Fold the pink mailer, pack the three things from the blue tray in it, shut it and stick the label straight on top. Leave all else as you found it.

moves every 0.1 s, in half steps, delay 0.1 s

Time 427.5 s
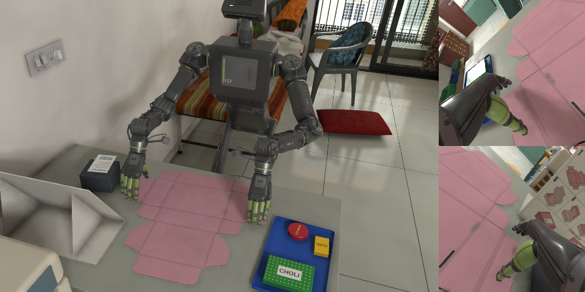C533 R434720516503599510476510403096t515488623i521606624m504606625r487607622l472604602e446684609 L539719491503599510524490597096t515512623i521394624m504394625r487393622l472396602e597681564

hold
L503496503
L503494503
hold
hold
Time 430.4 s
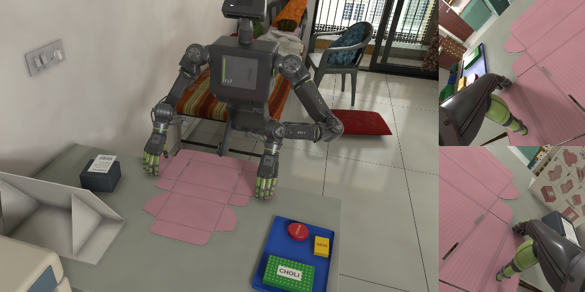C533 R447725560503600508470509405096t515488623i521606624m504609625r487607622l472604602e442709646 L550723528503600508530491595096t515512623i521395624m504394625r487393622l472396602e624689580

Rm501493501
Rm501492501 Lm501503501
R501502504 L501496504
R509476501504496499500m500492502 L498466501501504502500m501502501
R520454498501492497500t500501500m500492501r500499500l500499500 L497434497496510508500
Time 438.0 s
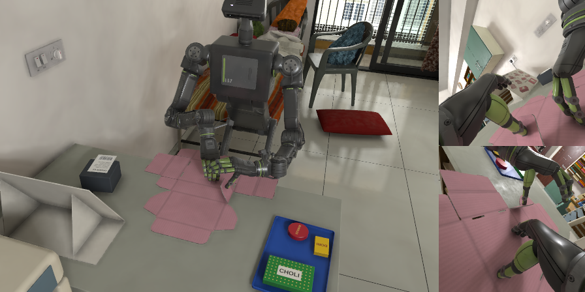C533 R502726552500600500521500402093t515492624i521601625m504601625r488602622l472601604e456709631 L505704515423562486561579511096t515513623i521395624m504394625r487393622l472396602e588708587

L466542505503490484500
L486518502
Lt501500500
L500504500
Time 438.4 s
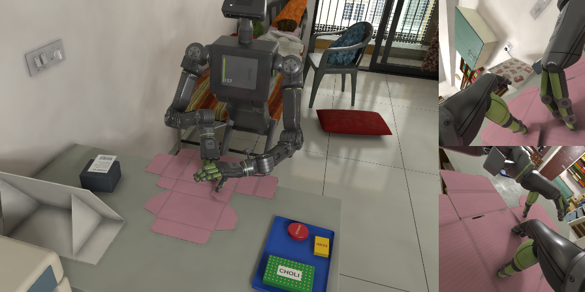C533 R502726552500600499521499402093t515493625i521601625m504601625r488602622l472601604e456709631 L497712516432571482569571517096t515511623i521395624m504394625r487393622l472396602e587708587

Lt502501500
hold
Lt502501499
Lt502502499
L504498499501502502500
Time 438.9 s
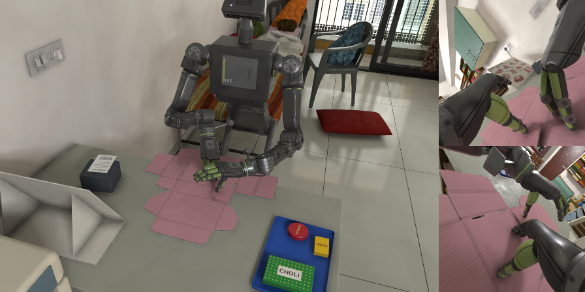C533 R502726552500600499521500402093t515493625i521601625m504601625r488602622l472601604e456709631 L497712516432571482569571517096t515511623i521395624m504394625r487393622l472396602e587708587

L520478498499506511500t503502499
Rm500502502 L540456493495510518500t502501499
L555454488495510523500t501500500
Rt499500500 L563464486497512522500
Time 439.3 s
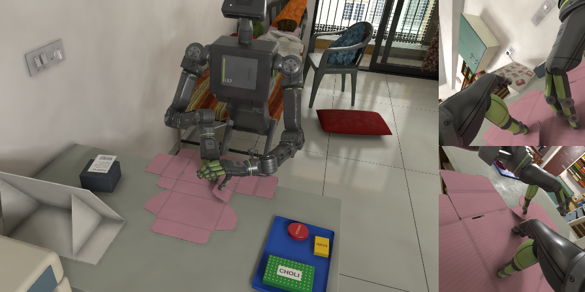C533 R502726552500600499521499402093t515493625i521601625m504601625r488602622l472601604e456709631 L501707516426566484564575514096t517512622i521395624m504394625r487393622l472396602e589708587

L567482485497512524500t499500501
R499518503509498501500t500496499i500504499m501506501r500504500l500503499 L575488484498510520500t498500500
R496502499509492501500t500495498m501507500 L585480491501500497500t498500500
R494488496508484499500t500495498m501508500 L592464506503490478500
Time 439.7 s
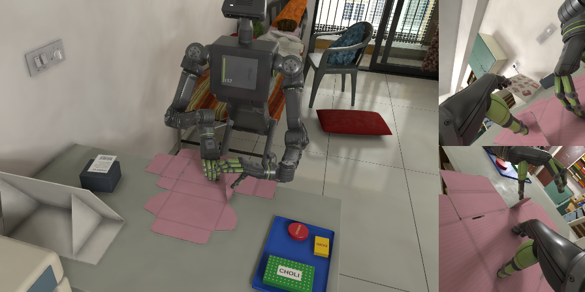C533 R502726552500600500522500402094t515492624i521602625m504601626r488603622l472602604e456709631 L516702513415552489552585507096t516512623i521395624m504394625r487393622l472396602e592707586

R491484492504478499500t500498500m500506500 L581460541505482471500
R490486495499472498500m500500499 L565462578508480472500
R489492499497472499500m499497499 L550468602507480477500
R487496500497472499500 L538478612504480480500
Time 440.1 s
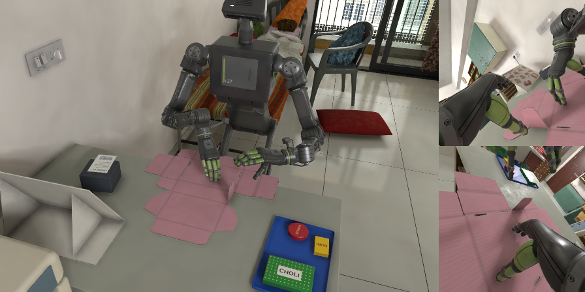C533 R501723551500600502537502407096t515488623i521605625m505609626r488606622l472602604e452706628 L535695520429568483566574517096t515512623i521395624m504394625r487393622l472396602e614706594

R487496498499472498500m500498500 L527498615504484486500
R486496496499472498500t500501500m500499500r500499500 L521518615502488493500
R488498495497474499500 L514534615501490497500
R489498497497474499500 L510542615501490502500
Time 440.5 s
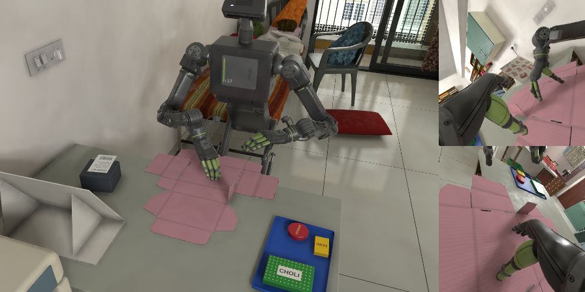C533 R498723550500600502556501417096t515489623i521605625m504605625r488605622l472602604e448703627 L542695544440576475571565528096t515512623i521395624m504394625r487393622l472396602e631704614

R489496497497472499500 L508546613499490503500
R487498498497472499500i500499500m500499500 L507548611499492503500e500482654
R487498498497472499500 L507550611501492502500
R489498497497474499500 L506552608499492503500
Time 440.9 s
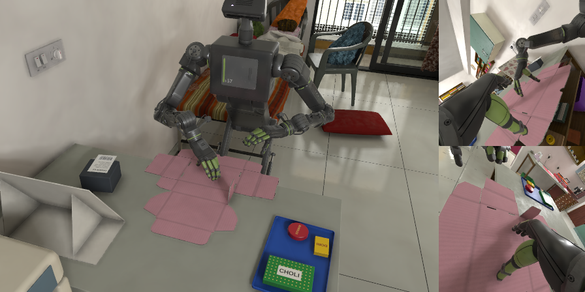C533 R496723549501600500573499431096t515489623i521604625m504605625r488605622l472602604e444700626 L545705569441575470567566533096t515512623i521395624m504394625r487393622l472396602e634703647

R489498497497474499500 L493560595497494509500e488448618
R488500495497474499500l500501500 L481568578497498516500e437478609
R488502495499474498500 L468574557494500521500e400510587
R488504496499474498500 L454576545490504527500e410524546
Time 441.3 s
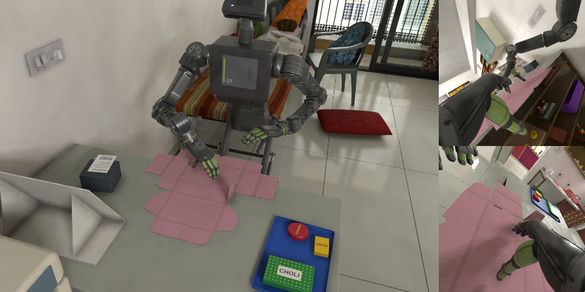C533 R494723548502600499585497448096t515489623i521604625m504604625r488605622l472602603e443697624 L544718589437570466560572535096t515512623i521395624m504394625r487393622l472396602e628694675

R492516496499480498500 L448580534488506527500e437532506
R497524497500488500500 L451580524487504525500e458536480
R499526498 L456582508493502517500e474542460
R499520498t500501501 L464578493e475544456
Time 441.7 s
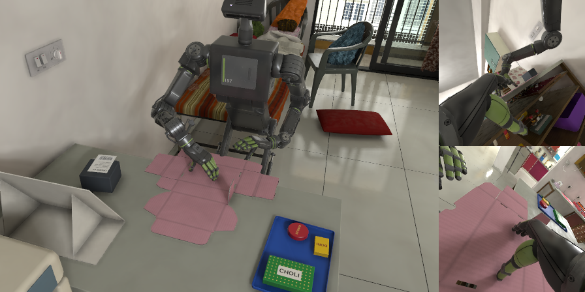C533 R492726548504600499592496461096t515489623i521604625m504604625r488605622l472603603e443696622 L533735597424552462545585528096t515512623i521395624m504394625r487393622l472396602e612700679

R497520499500500500500 L478550490e481528473
Rt500505502 L492516494e495508491
L499502496499500498500
Rt499507502 L499500498
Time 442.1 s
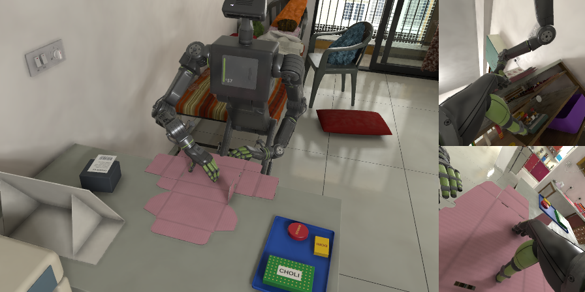C533 R492726547502600498592497462096t516486622i521604625m504604625r488605622l472603603e443696621 L528745596422550461542587527096t515512623i521395624m504394625r487393622l472396602e608706673

R496520501
Rt499508502m499500501
Rt499509502
Rt499510503 L501500496
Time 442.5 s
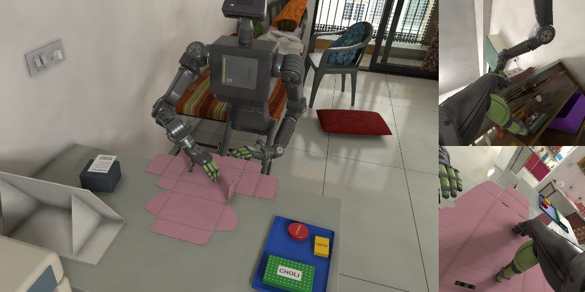C533 R492726547502600498592497462096t516486623i521604625m504604625r488605622l472603603e443696621 L528746596422550461542587526096t515512623i521395624m504394625r487393622l472396602e608706673

Rm499499501 L500502494
Rt499511503 L500502494
hold
Rt499511503
Rm499498500
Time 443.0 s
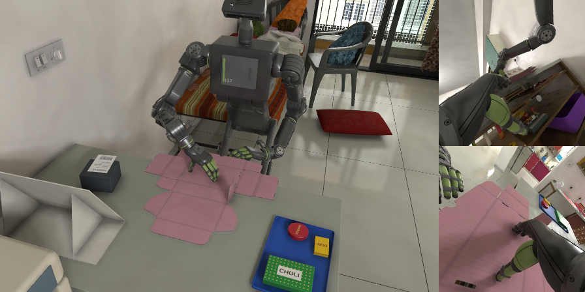C533 R492726547502600499592498462096t515488623i521604625m504605625r488605622l472603603e443696621 L528746595422550461542587526096t515512623i521395624m504394625r487393622l472396602e608707673

Rt499512503
Rt498512503
Rm499497501
Rt498513503
L495498491
L482494472
Rt499514503m499496500 L471488461
L471476476
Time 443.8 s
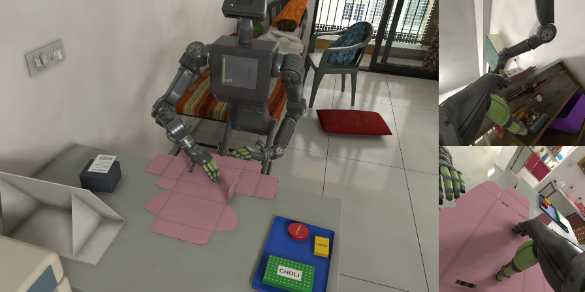C533 R492726548502600498592498462096t515488623i521604625m504605625r488605622l472603603e443696621 L526745593422550461542587526096t515512623i521395624m504394625r487393622l472396602e607708671

L477464493
R498520501t498515503m500496501 L484450497e523494499
L488440489r500497499e539496485
Rt498516503 L488440475
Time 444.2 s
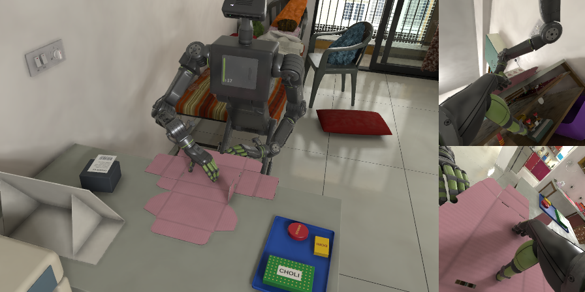C533 R492726547502600499592498462096t515488623i521604625m503604625r488605622l472603603e443696621 L521738590423550461543586527096t515512623i521395624m504394625r488396623l472397603e608709669

L487448460r500496499l500497498
L483460449r500497499l500495497
Rt498516503 L481470441
L480484437l500495497
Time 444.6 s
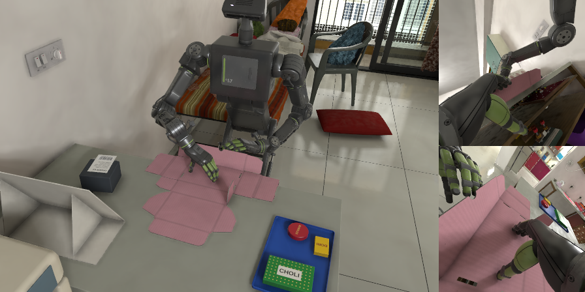C533 R492726547501600498592498462096t512491623i521604625m503603625r488605622l472603603e443696621 L518727581422550462542587527096t515512623i521395624m504394625r488394622l472399604e614712657

Rt503514504m501498501 L480498437r499496499l500495497e497520432
Rt504513504m502498501 L481514441r498496499
Rt505513504 L484522451l499499499
Rt506512503m502499500 L491518471r497498500
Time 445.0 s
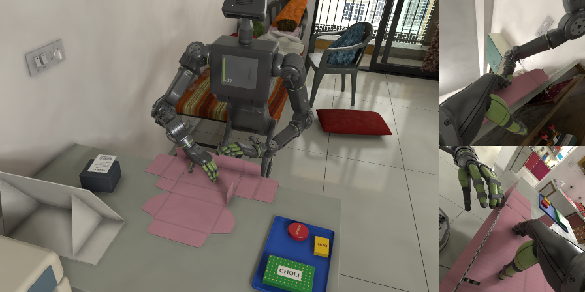C533 R492726547502600498592498462096t511492624i521604625m503603626r488605622l472603603e443695621 L514726570422549461542587526096t515512623i521395624m504394625r489393621l473396602e612715647

L496510489
Rt507511503
Lr497500500
Rt508510503m500500501 Lr497501500
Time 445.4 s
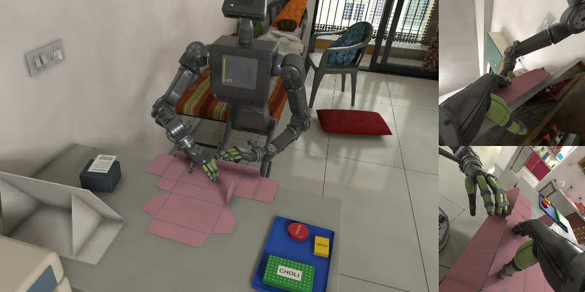C533 R492726547501600498592498462096t512492624i521604625m505602625r488605622l472603603e443695621 L513727567422549461542587526096t515512623i521395624m504394625r488391621l473399604e610716645

Rt508510503
Rt509509503
Rm500501500 Lr497502501
Rt509508503 L507498516
Rt510508503 L517486547
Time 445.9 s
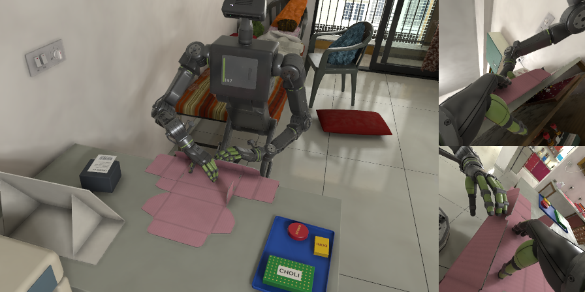C533 R492726547502600498593498462096t512492624i521604625m505602626r488605622l472603603e443695621 L513727567422549461542587526096t515512623i521395624m504394625r488391621l473399604e610716645

Rm500502500 L524492568r498503501
Rt510508502m499502500 L525506576e517470577
Rt510508502 L526500555504502499500r500502500e528472548
Rt511508502 L530476515507504496500r502500500
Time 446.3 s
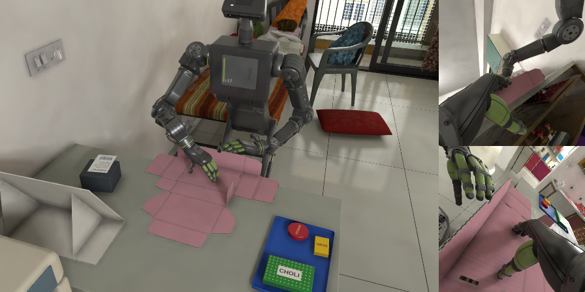C533 R492726547501600498593498463096t513491624i521604625m505603626r488605622l472603603e443695621 L518726580422550461542587526096t515512623i521395624m504394625r485394622l472399604e614711658

Rt511507502 L535452484511504494500
Rt512507502m499502499 L539434466515504493500
Rt512507502 L541424457514504491500r501499500
Rt512507502m500501500 L540418455514504491500
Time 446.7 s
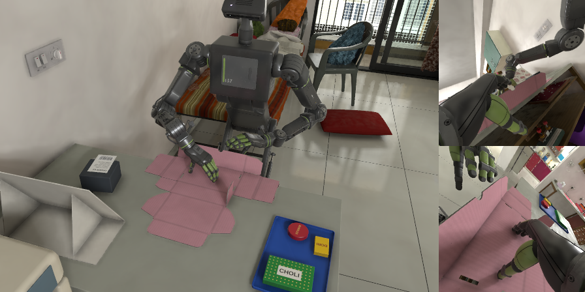C533 R492726547501600498593498463096t513491624i521604625m504604625r488605622l472603603e443695621 L525717580423556468547583532096t515512623i521395624m504394625r487394622l472399604e631705648

Rt512507502m500499500 L543426452516506493500
L548440448518508492500
L557464443518508492500
Rt512508502m500499501 L562496440519510494500
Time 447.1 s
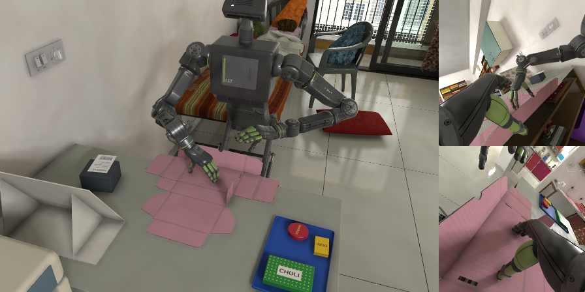C533 R492726546501600498593498463096t514490624i521604625m504605625r488605622l472603603e443695621 L537701568426565481554574539096t515512623i521395624m504394625r488393622l472398604e654678617

L566520437522512495500
Rm500498501 L566530438522512495500
L548524455516508497500
L521510481
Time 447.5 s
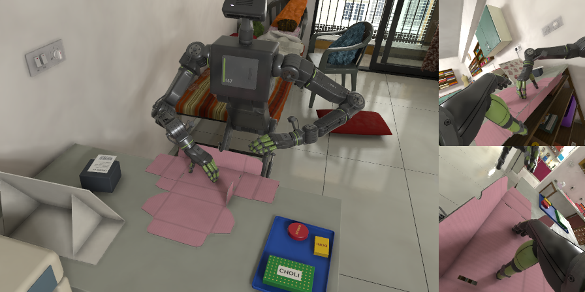C533 R492726546501600498593498463096t516490624i521604625m504605625r488605622l472603603e443695621 L552705556428569497561565546096t515512623i521395624m504394625r488393622l472398604e655677616

hold
hold
Rm500498500
Rt510508502
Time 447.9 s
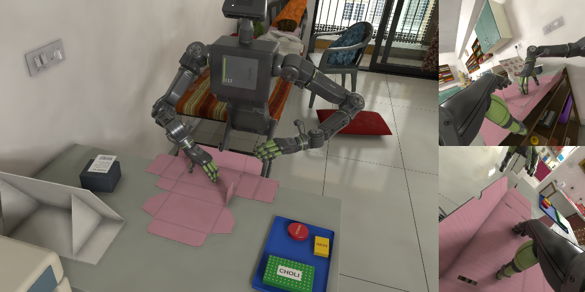C533 R492726546501600498593498463096t516490624i521604625m504605625r488605622l472603603e443695621 L553706555428569499561565546096t515512623i521395624m504394625r488393622l472398604e655677616

Rm500497500 L496500501
L495500504
hold
hold
Rt509508502m500498501
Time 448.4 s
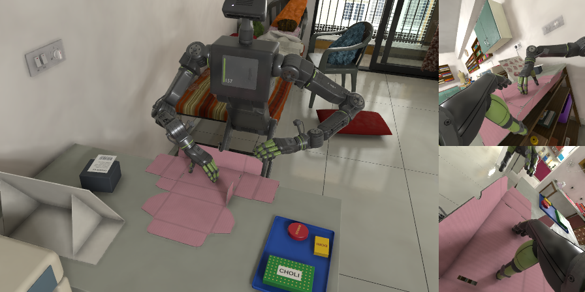C533 R492726546501600498593498463096t516490624i521604625m504604625r488605622l472603603e443695621 L553706555428569499561565546096t515512623i521395624m504394625r488393622l472398603e655677616

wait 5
L494504500
L464528499499504498500
Rt508508502 L437546493499506498500
L438526472500506500500
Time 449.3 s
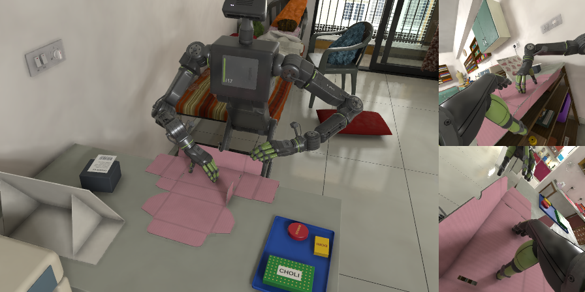C533 R492726546501600498593498463096t516490624i521604625m504604625r488605622l472603603e443695621 L546712554428570500562564544096t515512623i521395624m504394625r488393622l472397603e650683612

L453498454
L466486440502496499500
L470486434504490501500
L464492436504488501500
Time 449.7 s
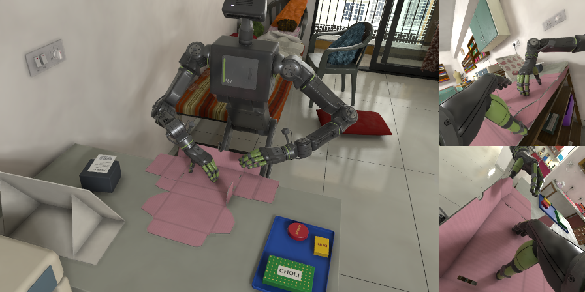C533 R492726546501600498593498463096t516490624i521604625m504604625r488605622l472603603e443695621 L538711544428569501562564546096t516512623i521395624m504394625r488393622l472397603e645686603

L454498443504486501500
Rt508507501m499498500 L440498463505482503500
L432496484507482502500
Rt507507501 L442492504505484503500
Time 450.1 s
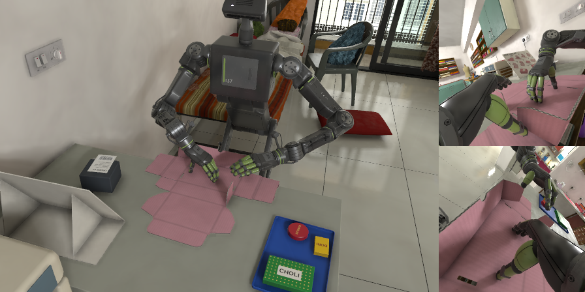C533 R492726546502600498593498463096t515489623i521604625m504603625r488605622l472603603e443695621 L525711533427569496555562557096t515514622i521395624m504394625r488393622l472397603e636685588

Rt507507502 L467492515503486503500t499498500e499424439
Rm500499501 L479496519503488503500t500497500e498436454
L481500519505488503500e490454463
L479500519505486503500t501497501e487474473
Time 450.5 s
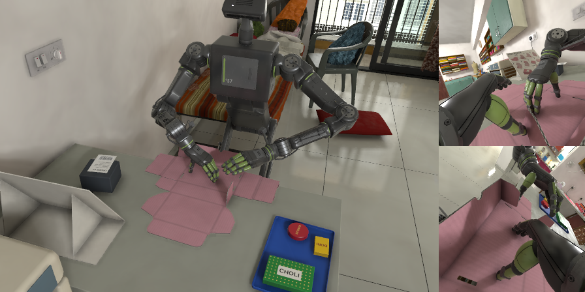C533 R492726546502600498593498463096t516489623i521604625m504603625r488605622l472603603e443695621 L519709536426567491547561563096t514511622i521395624m504394625r488393622l472397603e635671577

Rt507506501 L481502540505480503500t502497501
L487504563508474504500t502496501
Rt506506501 L494502552508480504500t503497501
hold
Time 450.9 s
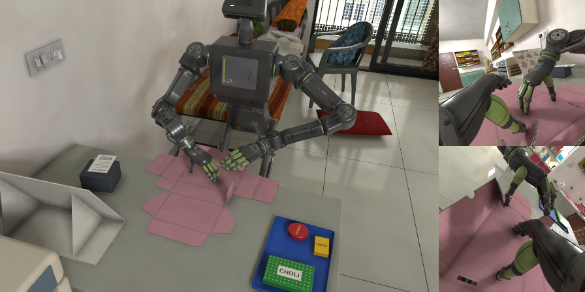C533 R492726546502600498593498463096t516489623i521604625m504604626r488605622l472603603e443695621 L516710546426565482535559573096t515506624i521395624m504394625r488393622l472397603e633671575

Rt506504501 L497500505t502501500
Rm500499500
Rt505504501
hold
Rt504504500
